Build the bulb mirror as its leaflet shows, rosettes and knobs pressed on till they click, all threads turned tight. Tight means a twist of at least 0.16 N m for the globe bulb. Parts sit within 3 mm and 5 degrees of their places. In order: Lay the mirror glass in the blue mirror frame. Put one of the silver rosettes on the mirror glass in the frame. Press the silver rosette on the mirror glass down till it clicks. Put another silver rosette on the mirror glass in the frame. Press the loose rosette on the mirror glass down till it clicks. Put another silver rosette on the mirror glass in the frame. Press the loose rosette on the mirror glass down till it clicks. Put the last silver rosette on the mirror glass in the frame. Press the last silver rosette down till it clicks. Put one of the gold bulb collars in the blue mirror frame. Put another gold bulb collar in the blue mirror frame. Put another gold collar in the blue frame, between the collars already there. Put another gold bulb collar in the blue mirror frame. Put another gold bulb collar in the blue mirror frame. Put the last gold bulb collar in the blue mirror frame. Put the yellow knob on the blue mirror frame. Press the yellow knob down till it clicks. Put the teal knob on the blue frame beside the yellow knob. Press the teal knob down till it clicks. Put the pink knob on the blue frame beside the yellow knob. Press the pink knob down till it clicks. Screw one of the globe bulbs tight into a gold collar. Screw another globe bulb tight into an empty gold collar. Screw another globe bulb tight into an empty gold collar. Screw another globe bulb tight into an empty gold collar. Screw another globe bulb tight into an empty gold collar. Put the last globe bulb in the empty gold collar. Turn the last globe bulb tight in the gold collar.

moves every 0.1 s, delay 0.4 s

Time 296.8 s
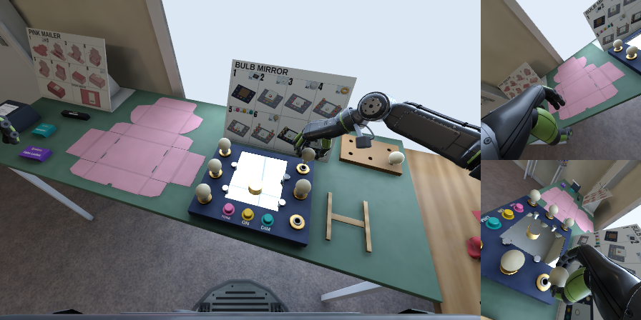C552 R553622354500600500405500533037t515521624i524572625m507574625r490543556l478542551e616565286 L380576314500600500482500402046t515484625i524423625m506423625r490460566l478461559e368548219 E500552

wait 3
R502503497
R502507495
R502509495
R501510497
R501509499
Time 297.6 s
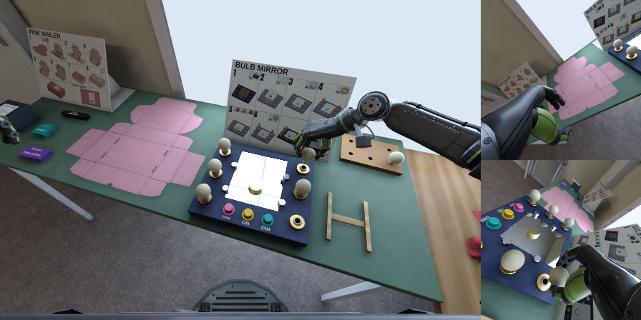C552 R553622354500600500406500533037t515521624i524572625m507574625r490543556l478542551e616565286 L380576314500600500482500402046t515484625i524423625m506423625r490460566l478461559e368548219 E500552

R500506500500502500500
R500502499500513500500
R500500499500524500500e509490491
R501500500501529500500
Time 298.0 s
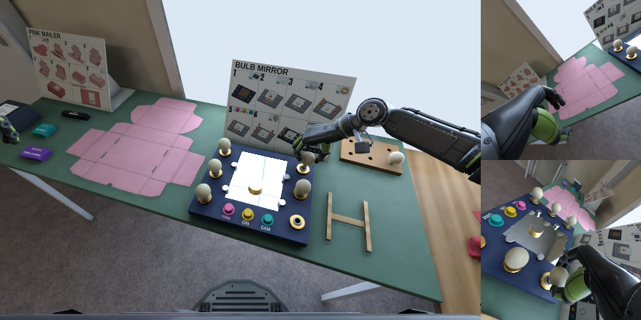C552 R553626353500600500405500533037t515521624i524572625m507574625r490543556l478542551e616567285 L380576314500600500482500402046t515484625i524423625m506423625r490460566l478461559e368548219 E500552

R500500500501530500500
R500500500500531500500
R500500501499529500500
R501500501500518500500
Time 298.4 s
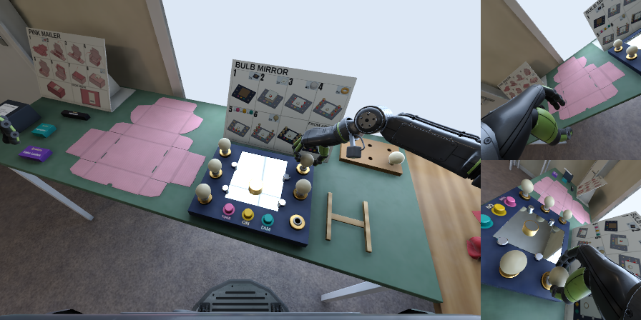C552 R553628353500600500413500550037t515521624i525572625m507574625r490543556l478542551e618566283 L380576314500600500482500402046t515484625i524423625m506423625r490460566l478461559e368548219 E500552

hold
R501499500
hold
hold
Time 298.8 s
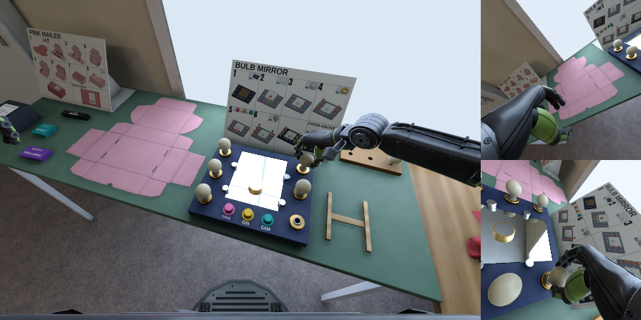C552 R553628353500600500443500582037t515521624i525571625m507574625r490543556l478542551e620564281 L380576314500600500482500402046t515484625i524423625m506423625r490460566l478461559e368548219 E500552

Rt501508498i499496499m500496499
R501499500500501501500t500501500i500500501m500500501
R502499500t500498500i500502500m500502500
R502500500t500496500i500504500m500504500
R496501501t500497500
R489500502m500501500
